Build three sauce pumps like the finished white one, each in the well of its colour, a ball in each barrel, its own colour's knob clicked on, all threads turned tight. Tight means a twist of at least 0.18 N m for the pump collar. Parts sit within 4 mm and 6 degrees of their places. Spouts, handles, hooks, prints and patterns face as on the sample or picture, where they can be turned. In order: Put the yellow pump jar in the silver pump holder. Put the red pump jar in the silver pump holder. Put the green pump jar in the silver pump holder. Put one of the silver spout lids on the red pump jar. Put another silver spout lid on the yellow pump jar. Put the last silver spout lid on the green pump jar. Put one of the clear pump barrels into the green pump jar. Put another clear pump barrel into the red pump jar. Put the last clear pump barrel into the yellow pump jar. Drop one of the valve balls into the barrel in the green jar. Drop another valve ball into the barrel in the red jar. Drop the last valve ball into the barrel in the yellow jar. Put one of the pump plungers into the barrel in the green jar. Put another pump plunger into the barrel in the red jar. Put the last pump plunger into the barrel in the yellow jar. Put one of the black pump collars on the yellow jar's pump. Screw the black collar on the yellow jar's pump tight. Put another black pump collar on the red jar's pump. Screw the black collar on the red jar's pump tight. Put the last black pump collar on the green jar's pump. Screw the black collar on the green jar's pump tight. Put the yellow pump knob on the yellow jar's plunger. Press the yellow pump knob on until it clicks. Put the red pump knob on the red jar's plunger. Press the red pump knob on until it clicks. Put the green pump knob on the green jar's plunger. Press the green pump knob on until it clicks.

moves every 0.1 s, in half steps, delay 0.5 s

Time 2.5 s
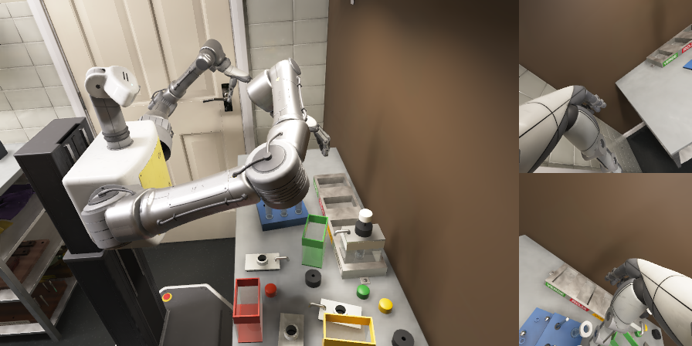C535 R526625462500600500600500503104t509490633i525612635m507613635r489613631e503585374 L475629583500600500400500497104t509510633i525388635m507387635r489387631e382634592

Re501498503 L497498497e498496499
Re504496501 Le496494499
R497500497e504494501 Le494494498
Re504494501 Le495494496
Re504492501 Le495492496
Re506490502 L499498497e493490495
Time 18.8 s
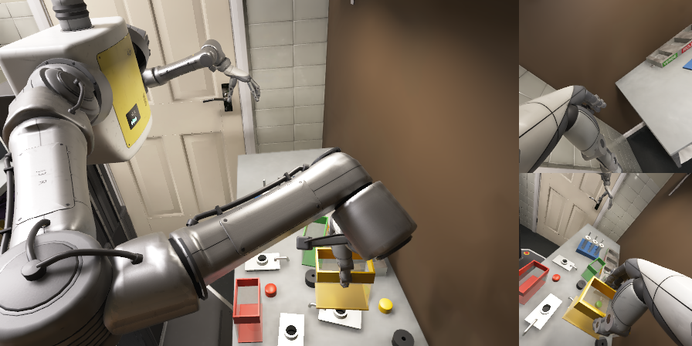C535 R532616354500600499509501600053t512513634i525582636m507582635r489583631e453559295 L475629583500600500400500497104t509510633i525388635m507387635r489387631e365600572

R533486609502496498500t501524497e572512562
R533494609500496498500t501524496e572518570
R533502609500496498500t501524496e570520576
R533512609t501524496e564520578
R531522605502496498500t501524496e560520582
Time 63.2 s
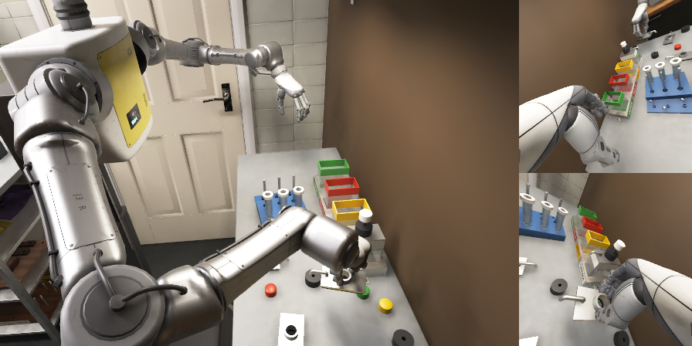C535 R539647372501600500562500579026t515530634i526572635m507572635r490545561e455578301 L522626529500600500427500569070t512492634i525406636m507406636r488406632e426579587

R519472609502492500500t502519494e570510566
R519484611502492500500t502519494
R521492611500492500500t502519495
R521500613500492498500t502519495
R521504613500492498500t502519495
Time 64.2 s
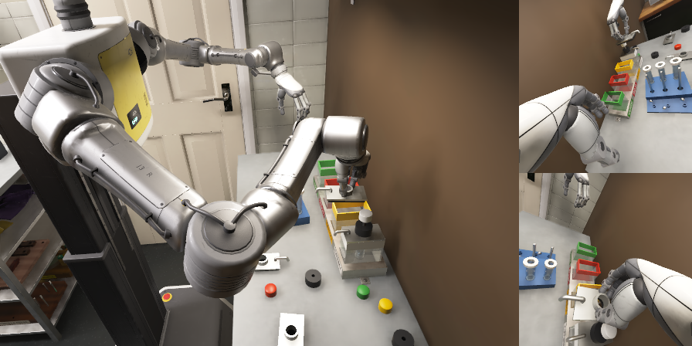C535 R550627422500600500549500587026t515530634i526572635m507572635r489547560e486580332 L522626529500600500427500569070t512492634i525406636m507406636r488406632e426579587

R515554587502492498500t502519495
R510564564502494498500t502519495
R505566534502496498500t502519494
R502554512502496498500t502519494
R500530498t502519494
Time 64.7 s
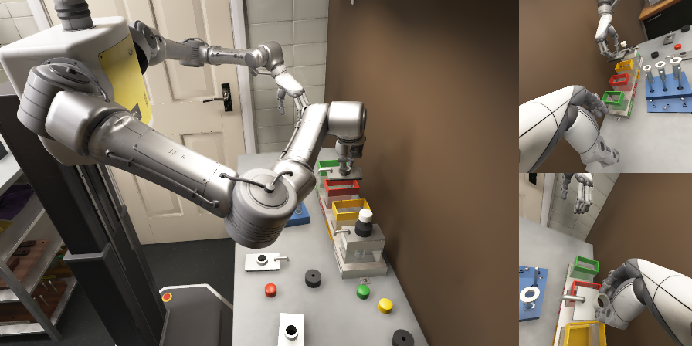C535 R555633451500600500542500591026t515530634i526572635m507572635r489547560e496584358 L522626529500600500427500569070t512492634i525406636m507406636r488406632e426579587

R498506496500500498500t502519494
Rt502519495
Rt502519495
R496500498504500500500t502519495
R496504494512498502500t502519494
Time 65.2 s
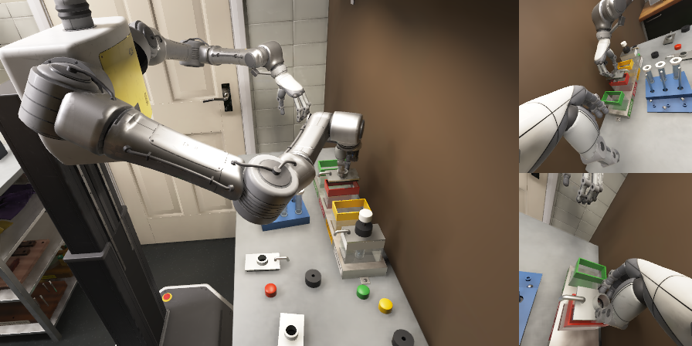C535 R558648463500600500538500593026t515530634i526572635m507572635r489547560e496590370 L522626529500600500427500569070t512492634i525406636m507406636r488406632e426579587

R496508492516498504500t502519494
R496510492t502519494
R498508496t502519494
R502504494t502519495
R504502494t502519495
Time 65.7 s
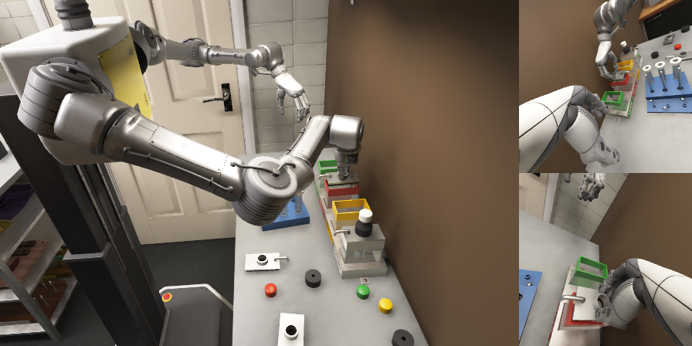C535 R558648463500600502538498593026t515530634i526572635m507572635r489547560e495591369 L522626529500600500427500569070t512492634i525406636m507406636r488406632e426579587

R500500496494500496500t502519495
R496502500492500494500t502519494
R494506504492500494500t502519494
R494508502494500496500t502519494
Rt502519494
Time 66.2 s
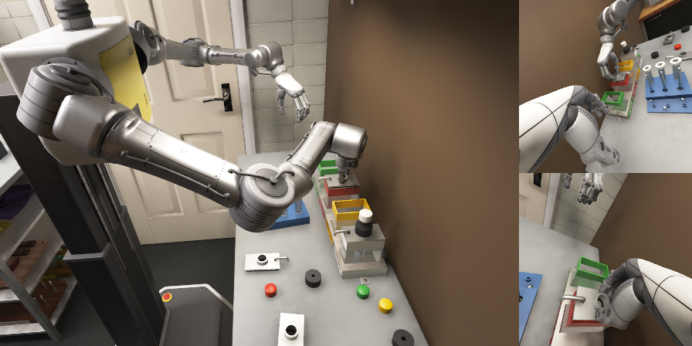C535 R558651462498600508537494593026t515530634i526572635m507572635r489547560e494593368 L522626529500600500427500569070t512492634i525406636m507406636r488406632e426579587

Rt502519494
Rt502519495
Rt502519495
Rt502519495
Rt502519494
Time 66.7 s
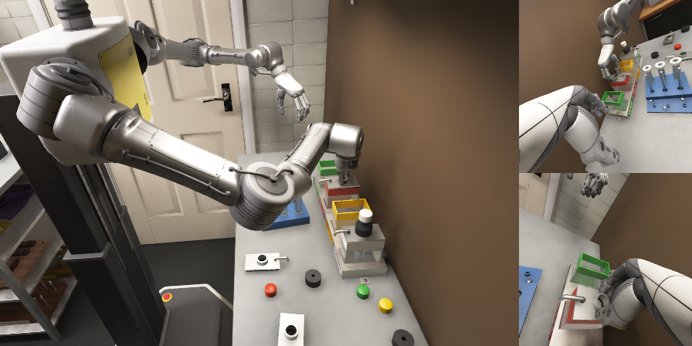C535 R558653463502600502537497593026t515530634i526572635m507572635r489547560e494593370 L522626529500600500427500569070t512492634i525406636m507406636r488406632e426579587

R496496496t502519494
Rt502519494
Rt502519494
Rt502519494
Rt502519494
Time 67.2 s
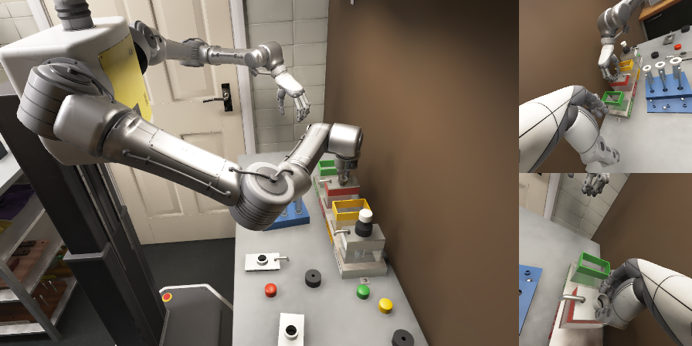C535 R558653463502600502537497593026t515530634i526572635m507572635r489547560e494593370 L522626529500600500427500569070t512492634i525406636m507406636r488406632e426579587

Rt502515496i498491498m500493497
Rt501506499i499497499m500497499
Rt500499500i500501500m500501500
R496498498500498500500
Ri500501500m500501500
Rt500500499i500501500m500501500
R498496496t500498500i500502500m500503500
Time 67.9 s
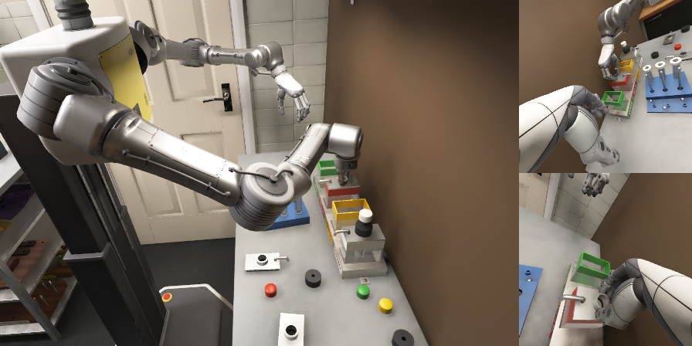C535 R558653462502600502537497593027t515530634i526573635m507572635r489547560e494593369 L522626529500600500427500569070t512492634i525406636m507406636r488406632e426579587

Rt499493500i500506500m500506500r500499503e506492504
Rr500498506
Rt499496500i500503500r501497507
R496490498r501498507
R494466494500498500500
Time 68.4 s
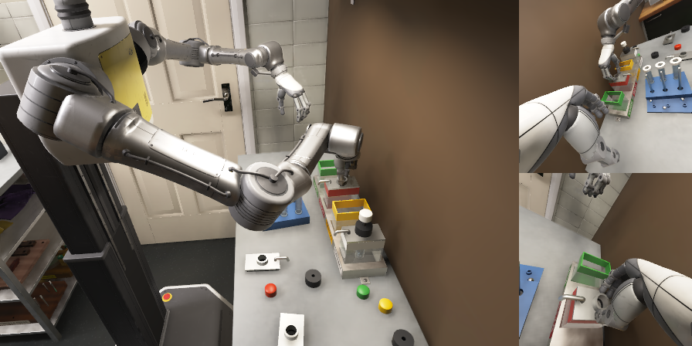C535 R558653462502600502536497593031t515527634i526575635m507575635r489547560e494593369 L522626529500600500427500569070t512492634i525406636m507406636r488406632e426579587

R489450482500494500500r500500503
R479450457500488500500
R468464431500482502500
R459480411500478502500
R453494401500476502500
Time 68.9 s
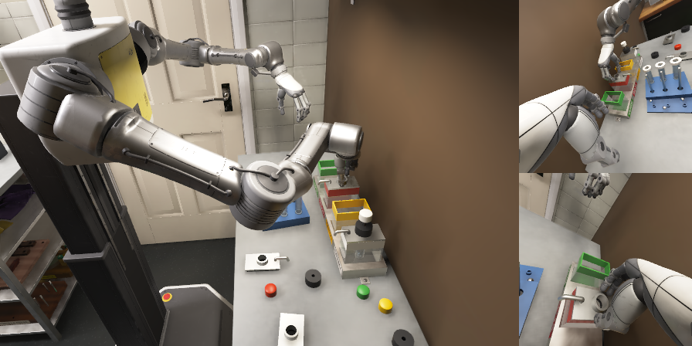C535 R558650462502600502536498593042t514522634i526580635m507580635r490543570e495591368 L522626529500600500427500569070t512492634i525406636m507406636r488406632e426579587

R451504396500474502500
R451510398500474502500
R451514400498474502500
R451518398498474502500
R453520399500474502500e466484435
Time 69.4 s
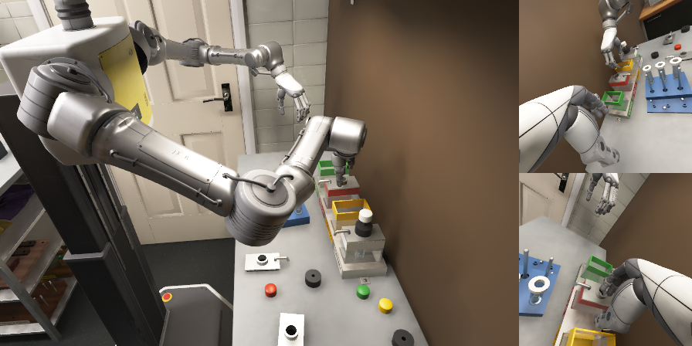C535 R550642445502600502521498598042t514522634i526580635m507580635r489543571e492587349 L522626529500600500427500569070t512492634i525406636m507406636r488406632e426579587

R453522398500474502500
R453522399498476502500
R453522398498476502500
R451522398500474502500
R453522401500474502500
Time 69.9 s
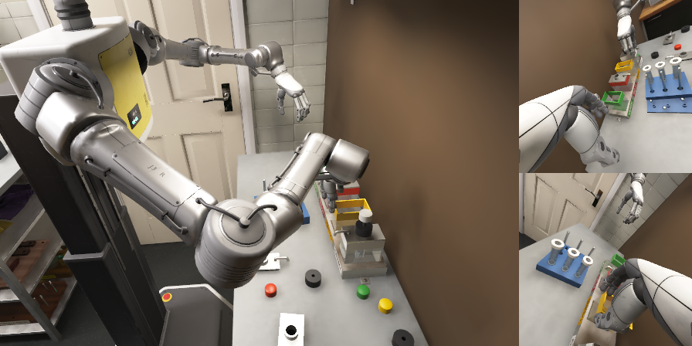C535 R538646420502600502498498600042t514522634i526580635m507580635r489543571e482584329 L522626529500600500427500569070t512492634i525406636m507406636r488406632e426579587

R453524401498474502500
R453526401498474502500
R453528400498474502500
R453532400498476502500e467486469
R453536403498476500500
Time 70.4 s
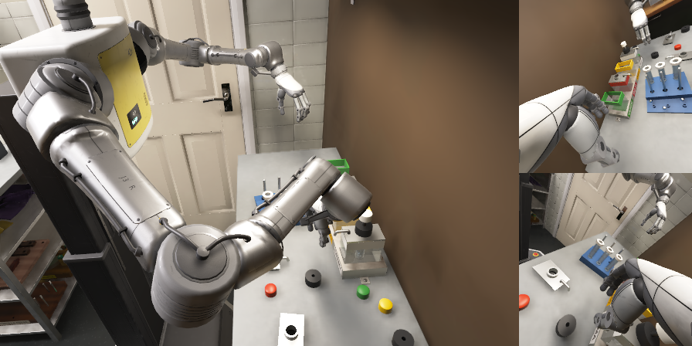C535 R526652395501600502476499597042t514522634i526580635m507580635r489543571e471581314 L522626529500600500427500569070t512492634i525406636m507406636r488406632e426579587

R455540407500474500500
R457546411500474502500
R464550423498478502500
R476552447498482500500
R485544472498488500500
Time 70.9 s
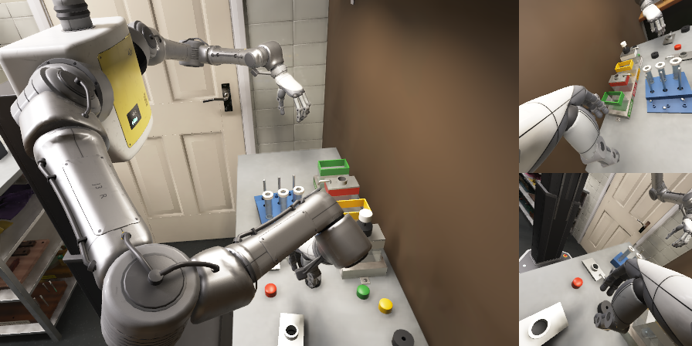C535 R515659370501600501456500590042t514522634i526580635m507580635r489543571e461577305 L522626529500600500427500569070t512492634i525406636m507406636r488406632e426579587

R492522490
hold
R498498500
hold
R498506500
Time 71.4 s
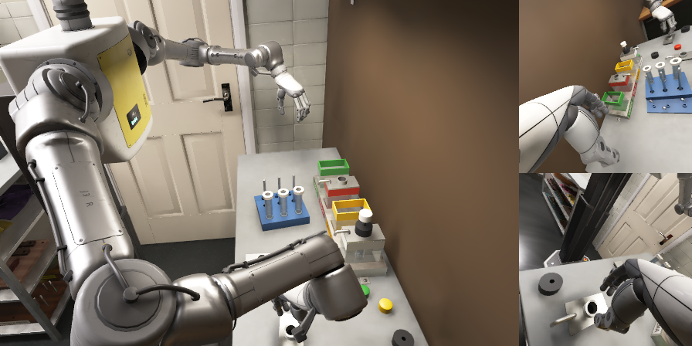C535 R507672353500600501440499580042t514522634i526580635m507580635r489543571e456581303 L522626529500600500427500569070t512492634i525406636m507406636r488406632e426579587

R498520500
R498530500t500503500i500497500m500497500
R498532500t501504500i500495500m500495500
R498524500t501504500i500495500m500495500
R498512500t501504500i500495500m500495500
Ri500495500m499500500
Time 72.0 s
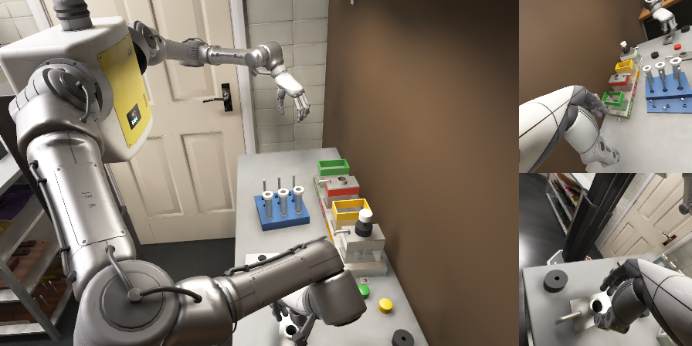C535 R507674353500600500440500580042t514522634i526580635m507580635r489543571e456582304 L522626529500600500427500569070t512492634i525406636m507406636r488406632e426579587

Rt501503500i500495500m500501500
Rt500499500i500495500
Ri499497500
Rt500505499i499497499m500497499
Rt501511498i499497499m500495499r500500497
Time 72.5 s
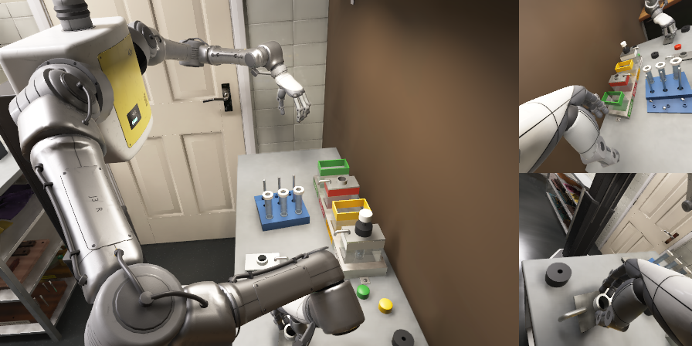C535 R507680353500600500440500580031t515526634i526573635m507574635r489543571e456586306 L522626529500600500427500569070t512492634i525406636m507406636r488406632e426579587

Rt501511498
Rt501510498i499495499m500496499r500500497
Rt501511497i499494498m500495498r500500497
R500498502t501513497i499493498m499494498r500500497
Rt501513497r500500497
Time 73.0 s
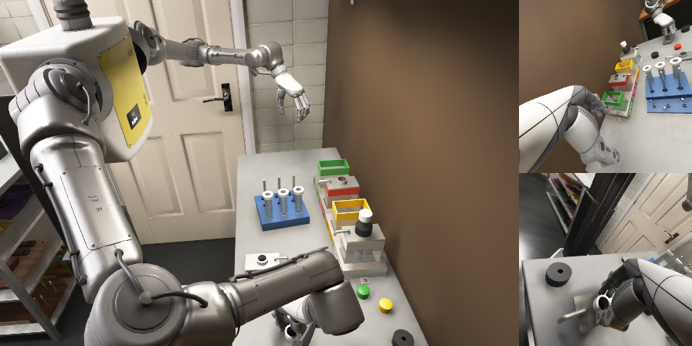C535 R507680353500600500440500580028t515528634i526570636m507573635r489543570e456586306 L522626529500600500427500569070t512492634i525406636m507406636r488406632e426579587

R498498502t501513497r500501497
Rt500513497r500501497
Rt500513497r500501497
R498496500t500513497
R500472502500504500500t500513497r500501498e502480492
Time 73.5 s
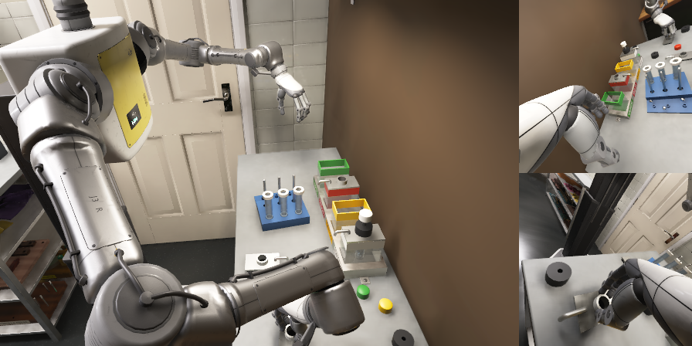C535 R507680353500600500440500580026t515529634i526570635m506573635r490543565e457586306 L522626529500600500427500569070t512492634i525406636m507406636r488406632e426579587

R502442504500510500500t500513497
R506416510500520500500t500514497i499493498r499502499
R509402522500528500500t500513497
R521400537500532500500t500515496i499492498m500494498
R529404547502534500500t500517495i499491497m500493497
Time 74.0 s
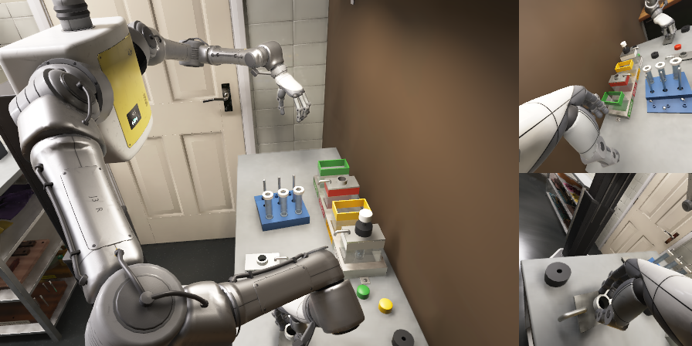C535 R507678353500600500441500581026t515529634i526570635m506573635r489545561e456584305 L522626529500600500427500569070t512492634i525406636m507406636r488406632e426579587

R536414559502534500500t500518495i498490497m500492497e516466498
R540424565500534500500t500519495i498489497m500491497
R546432573500534500500t500519494
R548440580502534500500t500519495
R549446582502534498500t500519495
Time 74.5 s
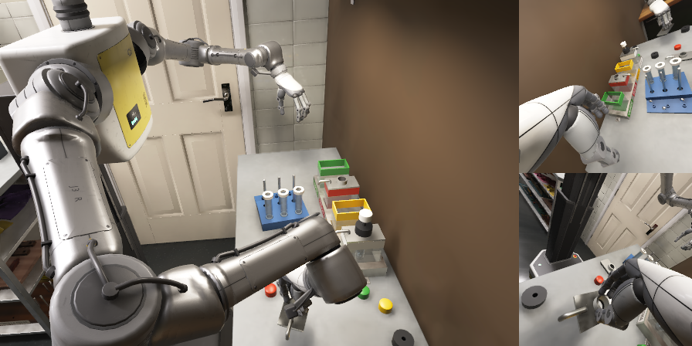C535 R512655360500600500462500592026t515529634i526570635m506572635r489547560e454572299 L522626529500600500427500569070t512492634i525406636m507406636r488406632e426579587

R549452584502534498500t500519495
R551458586500534498500t500520495
R553462588500532500500t500520495
R555464590502532498500t500520494e556508550
R555468590502534498500t500519494
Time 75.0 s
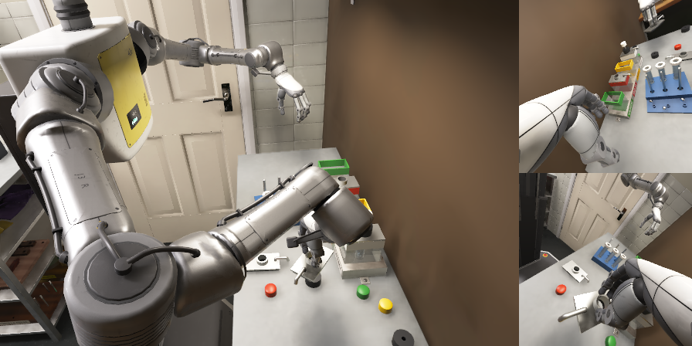C535 R524638379500600500491500600025t515529634i526569635m506572635r489547560e462568302 L522626529500600500427500569070t512492634i525406636m507406636r488406632e426579587

R553476590500534498500t499519494
R555482590500534498500t499519494
R555492590500534498500t499519494
R555502590500534498500t499519494
R549522584500532498500t499519495
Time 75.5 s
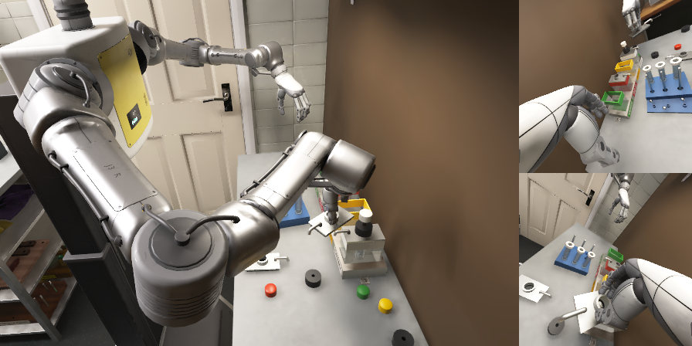C535 R538629402499600500521500598025t515529634i526569636m506572635r489547560e475570313 L522626529500600500427500569070t512492634i525406636m507406636r488406632e426579587

R544540571500532496500t499519495
R534560553500530496500t499519495
R523576539500530498500t499519495
R511578520500524498500t499520494
R504568508500518498500t499520494
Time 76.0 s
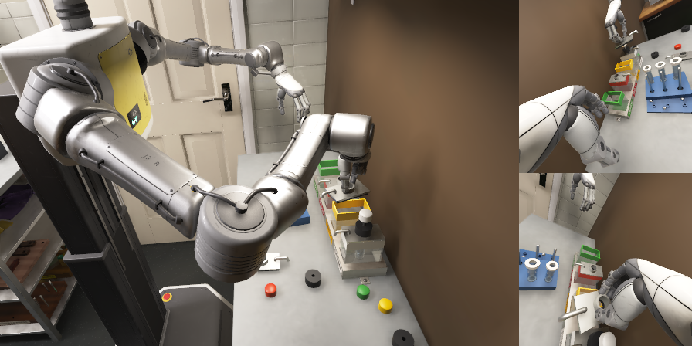C535 R553629425499600500548501588025t515529634i526569636m506572635r489547560e488577332 L522626529500600500427500569070t512492634i525406636m507406636r488406632e426579587

R498544498500510498500t499520494
Rt499519494
Rt498519494
Rt498519494
Rt498519495
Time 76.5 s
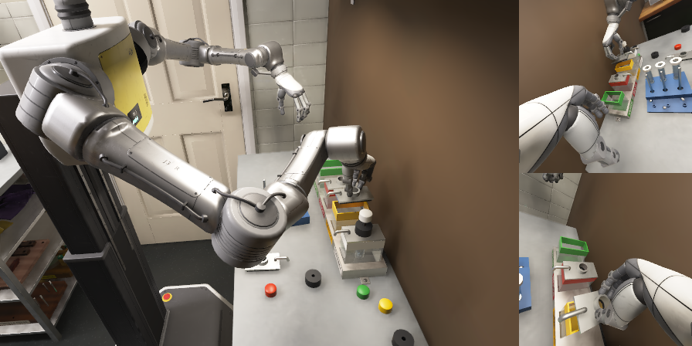C535 R559645435499600500567500574025t515529634i526569635m506572635r489547560e488591345 L522626529500600500427500569070t512492634i525406636m507406636r488406632e426579587

Rt498519495
R498498496t498519495
Rt498520494
R498498496t498520494
Rt498520494
Rt498520494
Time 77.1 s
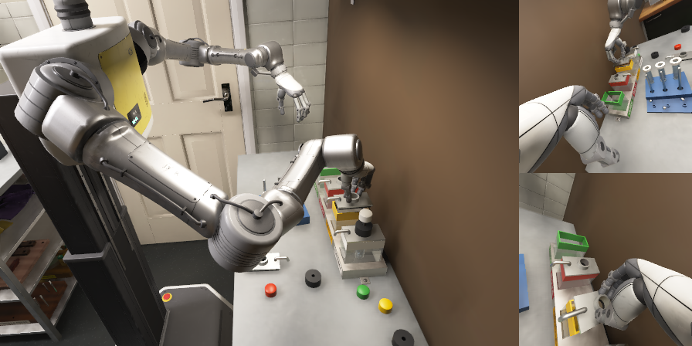C535 R559648434500600500568500573025t515529634i526569635m506572635r489547560e487593346 L522626529500600500427500569070t512492634i525406636m507406636r488406632e426579587

Rt498520494
R496500498504500500500t498520494
R494506498514500502500t497520494m501492498
R494512498518500505500t497520494
R496512496t497519494
R500508496t497519494
R502504494t497519494
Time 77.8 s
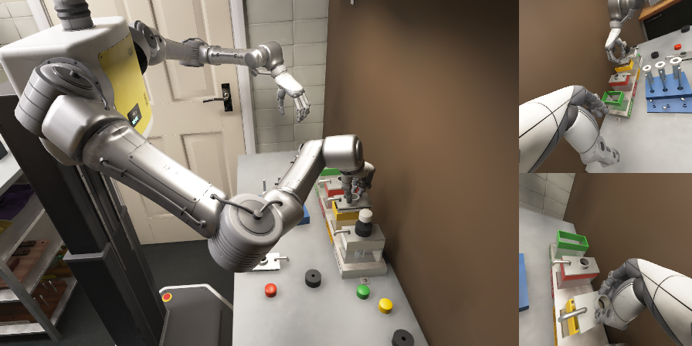C535 R559648434500600500568500573025t515529634i526569635m506572635r489547560e487593345 L522626529500600500427500569070t512492634i525406636m507406636r488406632e426579587

R502502494498500498500t497519494
R500502498494500496500t497519494
R496504502492500494500t497520494
R494506502492500496500t497520494
R494508502494500496500t497519494
